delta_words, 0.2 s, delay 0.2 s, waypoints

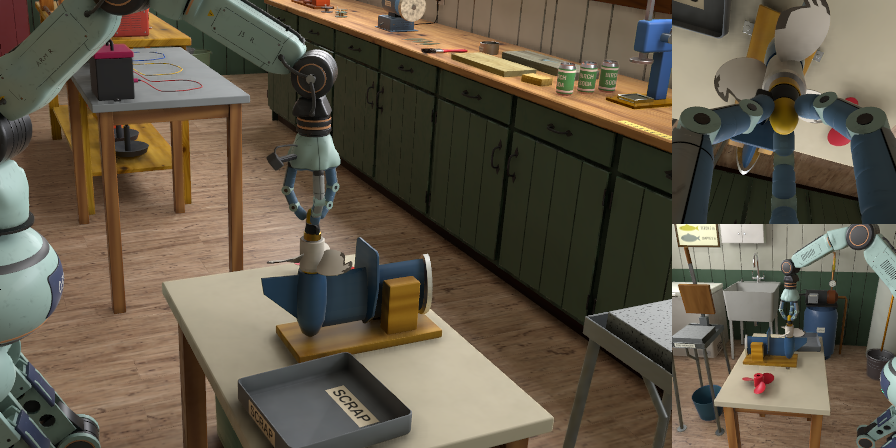R -26 527 1402, 1 100 0, -24 0 97, 20, tips 0 -17 147, 16 9 147, -16 9 147. Base. Camera 796, 1 36 93, 100 -3 0

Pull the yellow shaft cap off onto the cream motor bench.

R up 6 tipaway 0 open 9t500533477i462478466m538478466 B500500500
